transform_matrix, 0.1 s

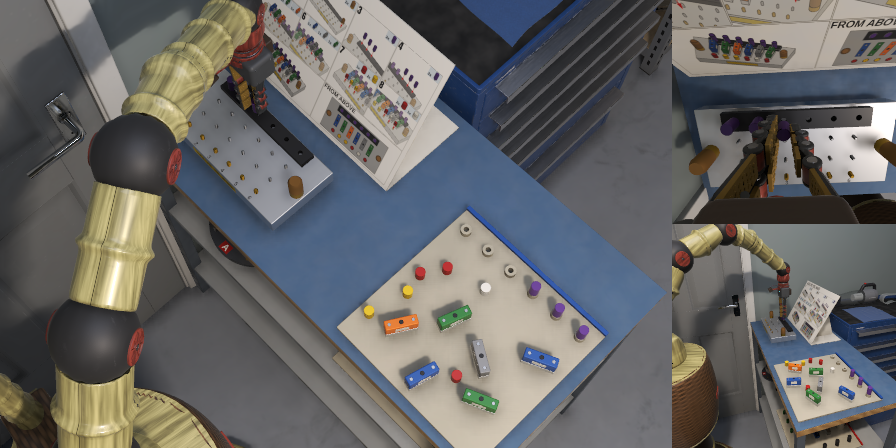R 592 449 97, 0 0 -100, 10 -100 0, 15. Camera 185 -400 1658, 22 33 -92, 80 -60 -3
matrix: 0.995 0.096 0.001 0.592 0.096 -0.995 0.000 0.449 0.001 0.000 -1.000 0.097; gripper: 0.015

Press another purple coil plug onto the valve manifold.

matrix: 0.995 0.096 0.002 0.593 0.096 -0.995 0.001 0.449 0.002 -0.001 -1.000 0.096; gripper: 0.000
